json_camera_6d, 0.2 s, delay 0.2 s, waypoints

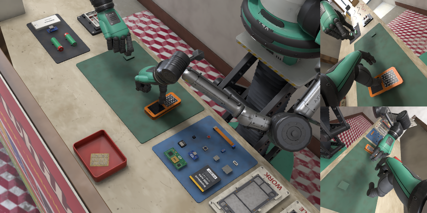R -124 -178 1207, -4 66 75, 58 63 -52, 27, tips 16 17 107, 16 76 108, 7 43 74, -10 40 66, -21 39 59. L -20 -39 1177, -3 67 74, 63 58 -51, 55, tips 16 -12 126, 24 -82 125, 7 -82 125, -10 -40 66, -21 -39 59. Base. Camera 886, 5 -66 -75
{"right": {"position": [-0.124, -0.178, 1.207], "rotation": [0.810, -0.419, 0.409, 0.585, 0.626, -0.516], "gripper": 0.027, "thumb": [0.016, 0.017, 0.107], "index": [0.016, 0.076, 0.108], "middle": [0.007, 0.043, 0.074], "ring": [-0.010, 0.040, 0.066], "little": [-0.021, 0.039, 0.059]}, "left": {"position": [-0.020, -0.039, 1.177], "rotation": [0.772, -0.454, 0.444, 0.634, 0.583, -0.507], "gripper": 0.055, "thumb": [0.016, -0.012, 0.126], "index": [0.024, -0.082, 0.125], "middle": [0.007, -0.082, 0.125], "ring": [-0.010, -0.040, 0.066], "little": [-0.021, -0.039, 0.059]}, "base": [0.000, 0.000, 0.000]}

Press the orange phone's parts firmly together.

{"right": {"position": [-0.125, -0.178, 1.206], "rotation": [0.811, -0.422, 0.405, 0.583, 0.629, -0.514], "gripper": 0.028, "thumb": [0.016, 0.018, 0.107], "index": [0.016, 0.076, 0.108], "middle": [0.007, 0.043, 0.074], "ring": [-0.010, 0.040, 0.066], "little": [-0.022, 0.039, 0.059]}, "left": {"position": [0.000, -0.031, 1.171], "rotation": [0.777, -0.445, 0.446, 0.628, 0.599, -0.497], "gripper": 0.056, "thumb": [0.016, -0.012, 0.125], "index": [0.024, -0.082, 0.125], "middle": [0.007, -0.082, 0.125], "ring": [-0.010, -0.041, 0.065], "little": [-0.021, -0.039, 0.059]}, "base": [0.000, 0.000, 0.000]}
